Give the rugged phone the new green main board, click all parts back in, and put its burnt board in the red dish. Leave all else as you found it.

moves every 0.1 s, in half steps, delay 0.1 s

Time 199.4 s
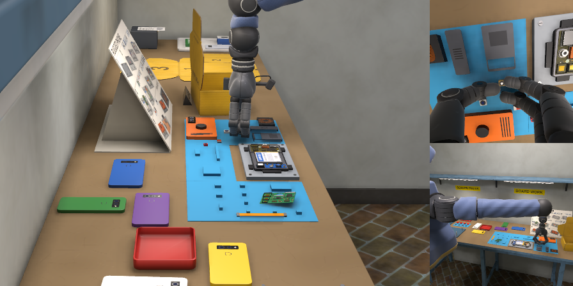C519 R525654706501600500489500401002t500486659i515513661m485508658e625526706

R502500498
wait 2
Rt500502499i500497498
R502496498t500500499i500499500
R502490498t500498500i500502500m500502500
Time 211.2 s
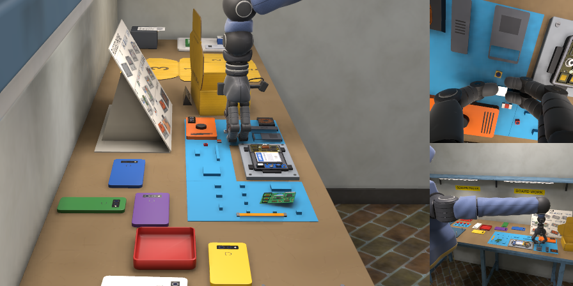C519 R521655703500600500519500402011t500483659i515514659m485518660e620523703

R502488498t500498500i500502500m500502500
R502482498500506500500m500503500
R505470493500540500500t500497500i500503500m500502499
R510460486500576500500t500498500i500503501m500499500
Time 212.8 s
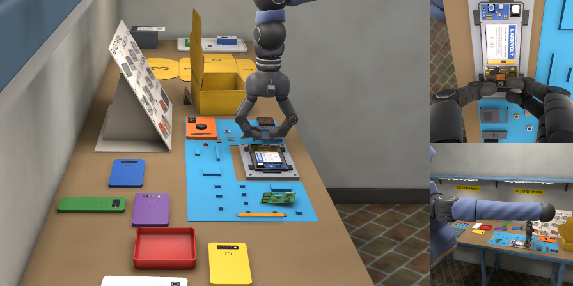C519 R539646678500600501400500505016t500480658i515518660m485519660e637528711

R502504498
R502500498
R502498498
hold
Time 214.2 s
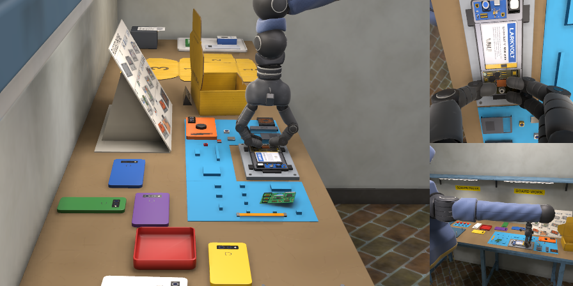C519 R540651677500600500400500506016t500480658i515518660m485519660e636530711

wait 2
Rt500505500i500496500m500495500
hold
Rt500505500i500495500m500495500
Rt500500499i500499500m500500499
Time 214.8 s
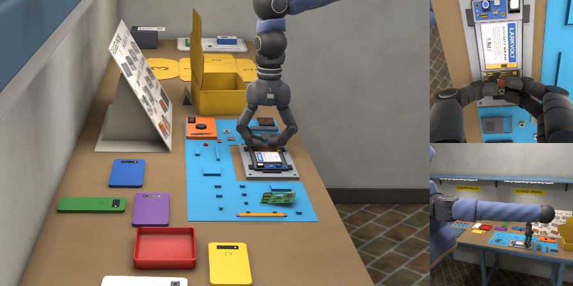C519 R540651677500600500400500506010t500483659i515516660m485515660e636530711

Rt500502498i500498499m500500499
hold
R502496498t500503499i500497499m500499500
R502494498
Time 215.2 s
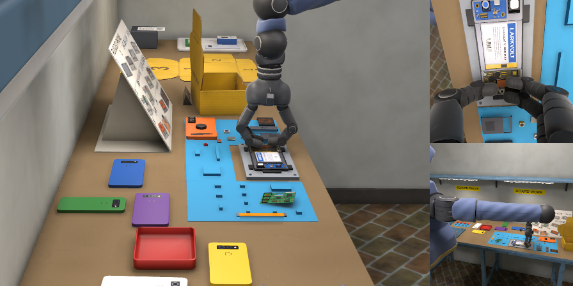C519 R540651677500600500400500506010t500483658i515516660m485515659e637530711

R502490498
R502486498i500496498m500499500
R502484498
R502484498
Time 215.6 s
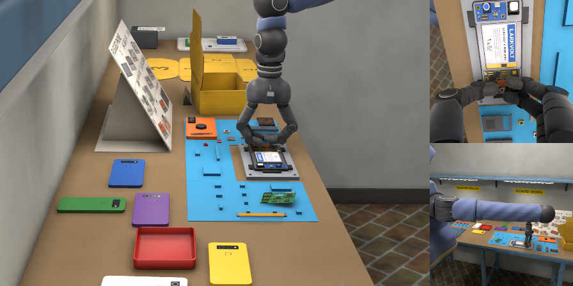C519 R540649677500600500400500506009t500484658i515517661m485514659e637530711

R502486498
hold
hold
hold
R497492496
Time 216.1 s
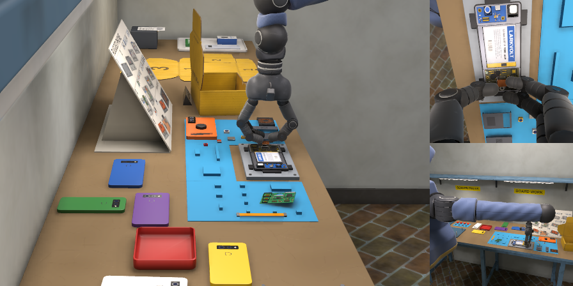C519 R540648677500600500400500506009t500484658i515517661m485513659e637529711

R493486495502498500500
R479484491502480500500e476484489
R464484487500460500500e459468482
R445488481500440500500e439466470
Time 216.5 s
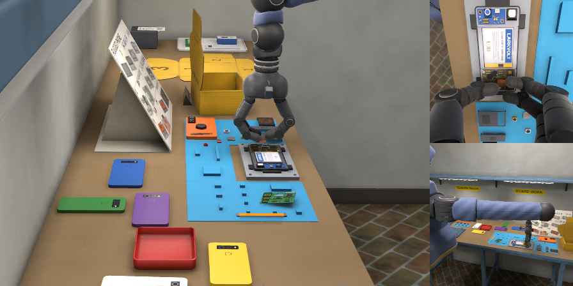C519 R535646676500600500400500491009t500484658i515517661m485513659e632525709

R430492476500424500500
R419494473500418502500
R417496473500416502500
R415498474500416502500e416492445
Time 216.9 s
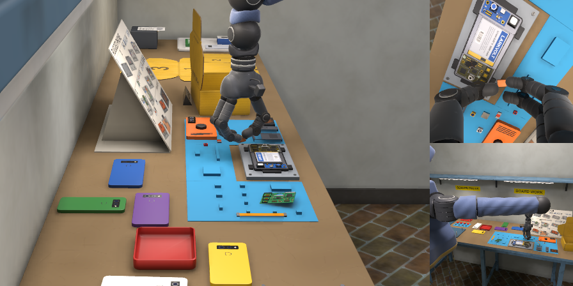C519 R519645672500600500421500439009t500484658i515517661m485513659e617522701

R417502471500418502500e415488439
R428516476502418502500
R447530481502418502500
R472540490500430502500
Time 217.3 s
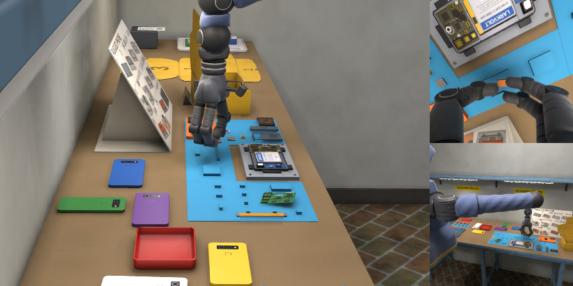C519 R503649667501600500470500405009t500484658i515517661m485513659e601520689

R492532497500448502500i500495497m500499500
R502522498500470502500
R504512497
R502504498
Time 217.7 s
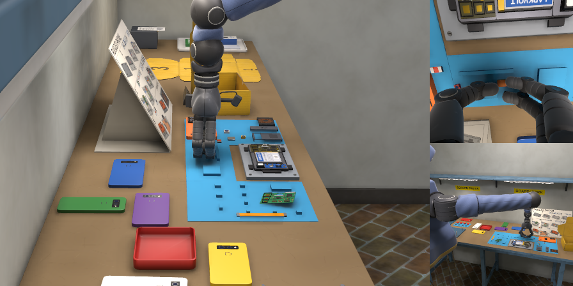C519 R502655667500600500495500400009t500483659i515516660m485513659e599522687

R502502498
hold
R502498498
hold
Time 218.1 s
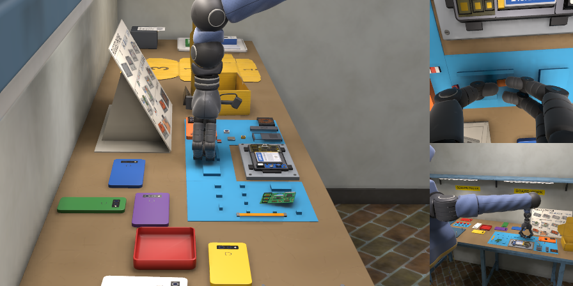C519 R502655667500600500495500400009t500483659i515516660m485513659e599523687

hold
Rt500501499i500498499
R502492498t500500499i500499500
R502488498t500498500i500502500m500502500
R502480498500504500500t500497500i500503500m500503500
R508468499500522500500m500504500e503488504
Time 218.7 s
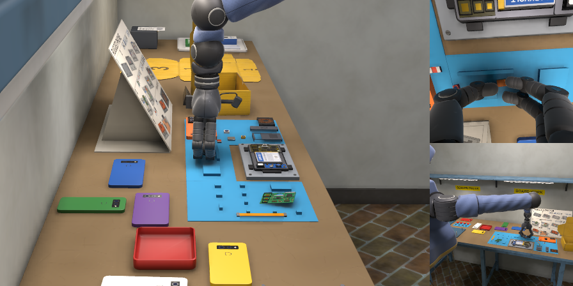C519 R502654667500600500494500400010t500482658i515517660m485513659e599522687

R518456501500546500500t500499500i500501500
R541456506500570500500m500503501
R566462509500586500500i500499500
R587478514500594498500
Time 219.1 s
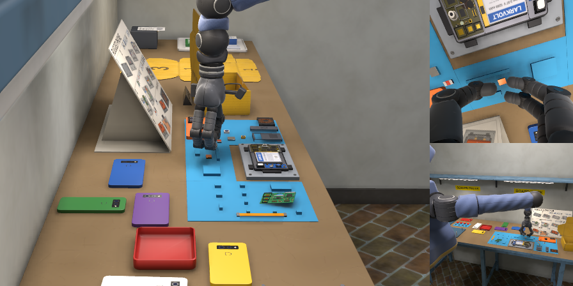C519 R508646668499600500457500410015t500480658i515519660m485517660e609520695

R593490517500594498500e574516552
R593500517500596498500e573516548
R583498513500590498500e570516541
R570502510500578498500e559520532
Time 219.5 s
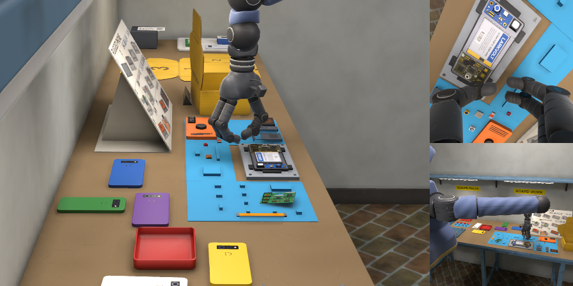C519 R527645671499600500409500458015t500481659i515518660m485518660e625523706

R554504509500562498500e544514522
R533512503500534498500
R514512500500512500500
R506512499
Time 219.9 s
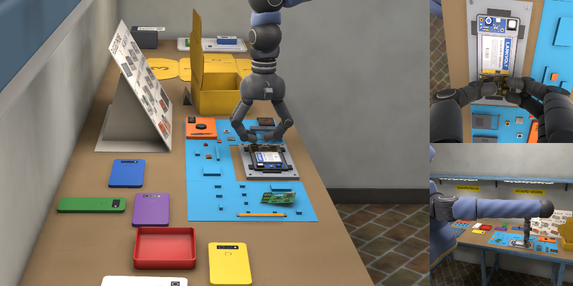C519 R536647673500600500400500493015t500481659i515518660m485518660e632525709

R502506500
hold
hold
hold
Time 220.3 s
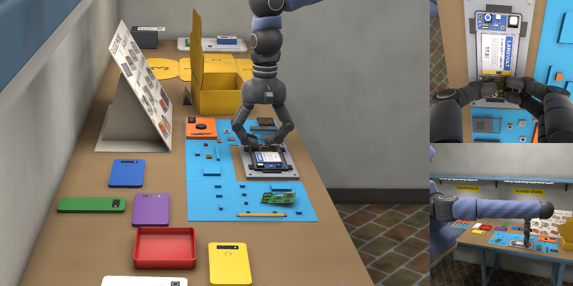C519 R537649673500600500400500494015t500481659i515518660m485518660e632526709

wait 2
R502502498t500492500i500508500m500509500
R504506497t500486501i500514500m500514500
R504508497
R502506498
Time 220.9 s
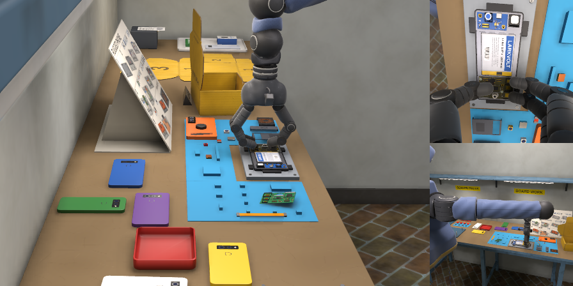C519 R537650673500600500400500494037t500469659i515529660m485529660e632527709

R500504498t500497500
R500504498t500499499
hold
hold
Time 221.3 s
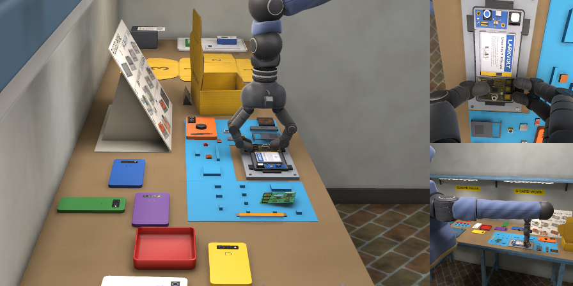C519 R537651673500600500400500494043t500466658i515532660m485532660e631527709

hold
Rt500505501i500496500m500496500
Rt500506501i500495500m500495500
Rt500502500i500499500m500499500
Rt500502499i500499499m500499499
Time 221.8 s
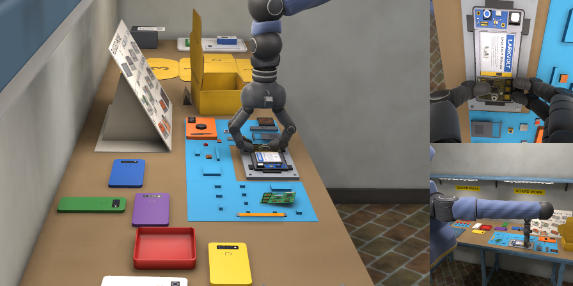C519 R537651673500600500400500494039t500469659i515530660m485530660e631527709

Rt500504498i500497498m500497498
Rt500505498i500496498m500496498
hold
R501494496t500506498m500495498
R501490496
R502488498i500495499
R502484498
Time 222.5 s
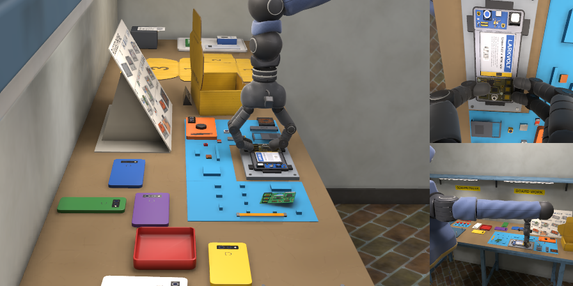C519 R537651673500600500400500494039t500469659i515530660m485530660e631527709

R502482498
R502484498
R502490498
R502494498
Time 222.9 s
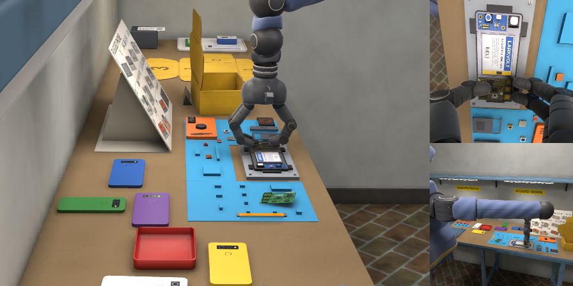C519 R537648673500600500400500494039t500469659i515530660m485530660e632526709

hold
hold
R499490496
R497484490500496500500
R487482480500480500500
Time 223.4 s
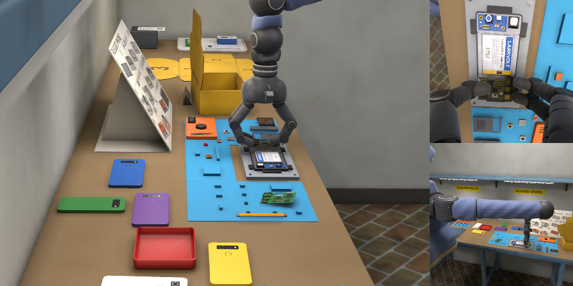C519 R536647673500600500400500493039t500469659i515530660m485530660e632525709

R475484465500460500500
R461488449500440500500e445490471
R451492436500426500500e430488461
R443494427500420500500e427486454
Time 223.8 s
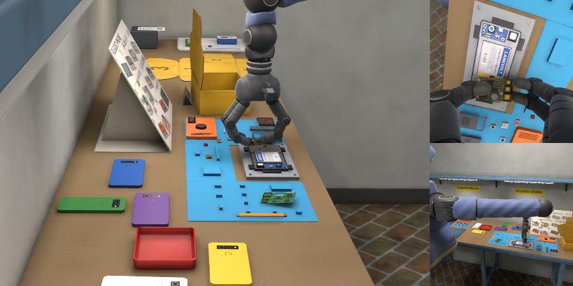C519 R530645665500600500408500461039t500469659i515530660m485530660e622523704

R441496423500418500500
R441498422500418500500
R443500423500418502500
R446508431500418502500e431496443
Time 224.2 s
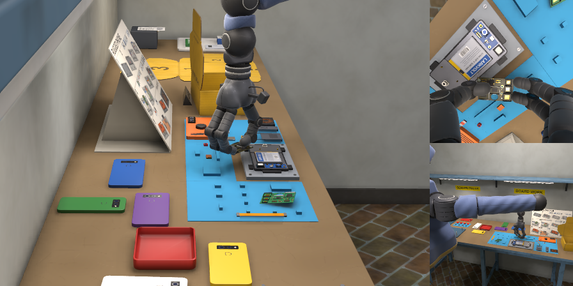C519 R517645649501600500447500415039t500469659i515530660m485530660e606521693

R458522443500422502500e438496448
R475530463500432502500e459506463
R490530483500446502500e477510479
R499522496500470502500
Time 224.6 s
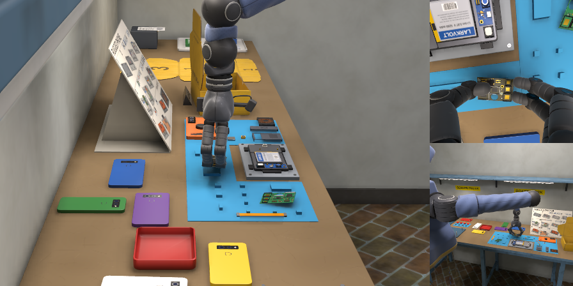C519 R509651640501600500497500400039t500469659i515530660m485530660e596520685

R502512498
R502504498
R502500498
R502500498
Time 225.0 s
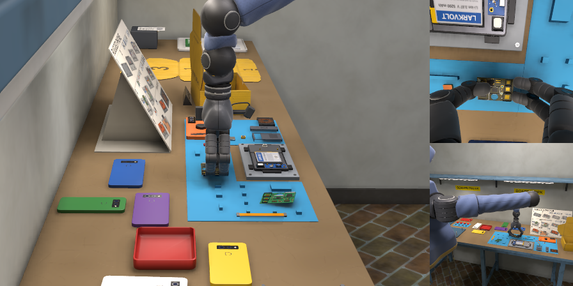C519 R509653639500600500506500400039t500469659i515530660m485530660e596521684

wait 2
R502498498t500503499i500498499m500498499
R502496498t500499500i500499500m500499500
R502490498t500498500i500502500m500502500
R504482497500504500500
R509468491500524500500
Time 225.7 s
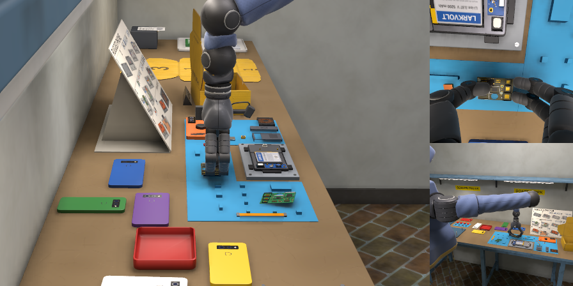C519 R509652639500600500505500400041t500467659i515531660m485531660e597521685

R515458480500546500500
R529464464500564500500
R541476448500574498500e509510507
R550486438500580498500
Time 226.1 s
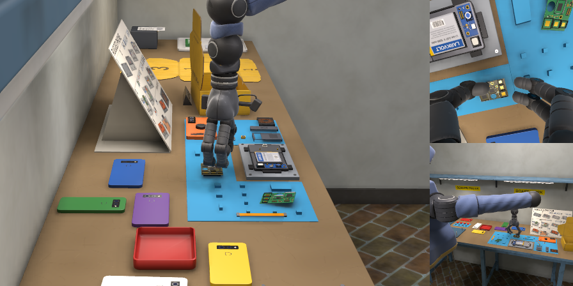C519 R514646633499600500462500407043t500467659i515532660m485532660e599521687

R551492434500580498500
R557498431500582498500
R557498429500580498500e500526498
R553498432500576500500e497520496
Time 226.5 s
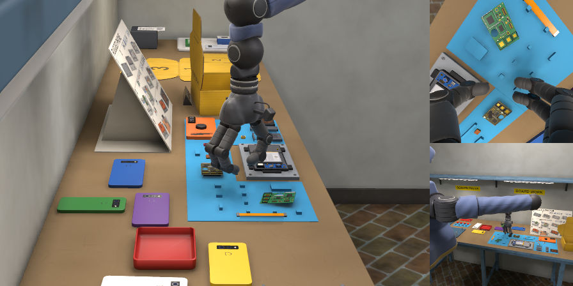C519 R525645619500600500417500444043t500467659i515532660m485532660e600526688

R551498434500576500500e495524493
R550500436500578498500e495528493
R547504443500578498500e490516489
R540512452500570498500e482484484
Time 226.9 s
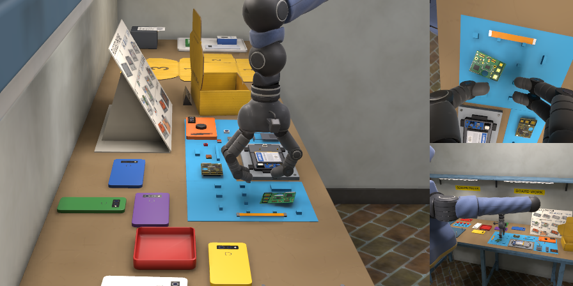C519 R536646606500600501400500497043t500467659i515532660m485532660e599530686

R527516464500552500500e482464486
R515518480500528500500e489478491
R507516491
R504512497
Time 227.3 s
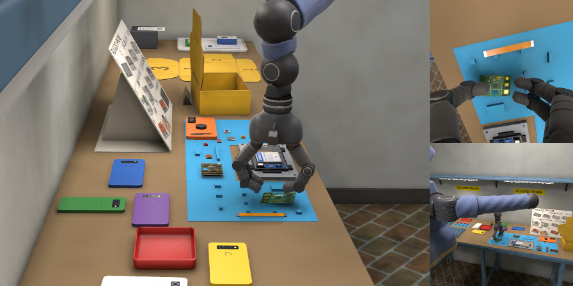C519 R539650601500600501402500521043t500467659i515532660m485532660e595525683

R502506500
hold
hold
hold
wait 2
